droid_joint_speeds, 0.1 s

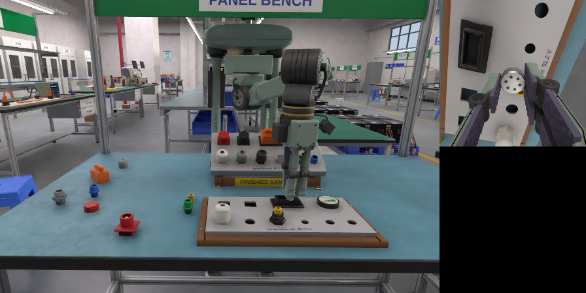R joints -33 106 97 60 72 92 -129, 872 33 103, -1 0 -100, 97 23 -1, 26. Torso joints 599. Base. Camera 1428 -127 336, -97 1 -26, 0 100 1

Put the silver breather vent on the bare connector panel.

[0.01, -0.14, 0.09, -0.24, 0.06, -0.12, -0.14, 0.99, 0.000, 0.000, 0.000, 0.00]
